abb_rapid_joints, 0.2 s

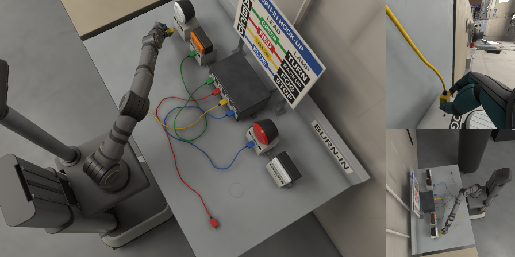R joints -20 53 39 67 -56 17 -31, 562 452 51, 71 3 -71, -4 100 0, 9, tips 13 25 105, 13 53 105, 5 38 52. Torso joints 473. Base. Camera 241 -358 1255, 15 28 -95, 87 -49 0
MoveAbsJ [-19.7,52.9,38.6,66.8,-56.4,16.6,-30.9], vmax, fine, tool0;
g_MoveTo 8.7;
Set_thumb [12.8,24.5,104.5];
Set_index [12.7,53.3,105.4];
Set_middle [5.1,38.3,52.4];
Set_torso [472.6];
Set_base [0.0,0.0,0.0];

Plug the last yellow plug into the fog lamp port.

MoveAbsJ [-17.4,57.6,43.8,61.3,-54.9,19.2,-38.7], vmax, fine, tool0;
g_MoveTo 0.0;
Set_thumb [14.8,42.6,98.8];
Set_index [16.3,35.7,99.2];
Set_middle [5.1,38.3,52.3];
